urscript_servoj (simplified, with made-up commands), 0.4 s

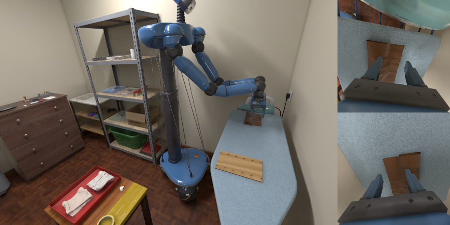R joints -22 36 62 1 -92 -69, 622 6 949, 9 5 -100, -100 -2 -9, 61. L joints -7 28 75 2 -98 -82, 619 146 949, 10 -4 -99, 100 2 9, 61. Torso joints 770. Base. Camera 617 -1171 1476, -50 76 -41, 85 52 -8
right: servoj([-0.3831, 0.6319, 1.0802, 0.0137, -1.6141, -1.2128])
right: rq_move(88)
left: servoj([-0.1148, 0.4923, 1.3175, 0.0322, -1.7091, -1.4297])
left: rq_move(89)
set_torso([0.770])
set_base([0.000, 0.000, 0.0000])

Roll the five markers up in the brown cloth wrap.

right: servoj([-0.4095, 0.5576, 1.2083, 0.0554, -1.6859, -1.1823])
right: rq_move(50)
left: servoj([-0.1352, 0.4222, 1.4299, 0.0673, -1.7868, -1.3972])
left: rq_move(50)
set_base([0.000, 0.000, -0.0002])
